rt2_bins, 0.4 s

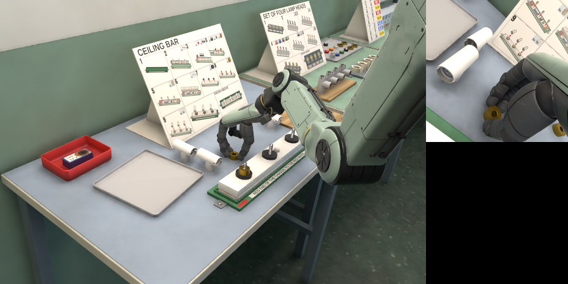R 539 -337 19, 0 0 -100, 100 5 0, 20, tips 19 33 149, 31 71 150, 8 73 150, -13 49 80. Base. Camera 57 527 624, 47 -73 -50, -82 -57 7

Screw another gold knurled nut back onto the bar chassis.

0 128 128 128 128 128 128 249 129 131 127 128 126 128 127 126 128 128 128 123 128 128 128
